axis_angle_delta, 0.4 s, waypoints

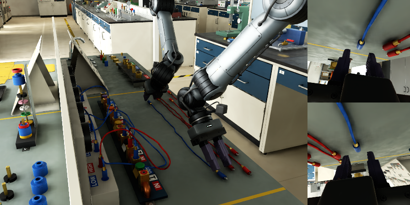R 177 -158 32, 4 -71 -71, 100 6 0, 32. L 150 399 32, -14 70 -70, -98 -19 0, 32. Base. Camera 535 960 493, -29 -87 -39, -95 32 0

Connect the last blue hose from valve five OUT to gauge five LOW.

right position: 0.1 0.0 -1.2; rotation: 0.74 -0.66 -0.10 0.2; gripper: 2.1
left position: 0.0 -0.2 -1.2; rotation: -0.90 -0.38 0.23 0.1; gripper: 2.1
base: 0.0 0.0 0.0
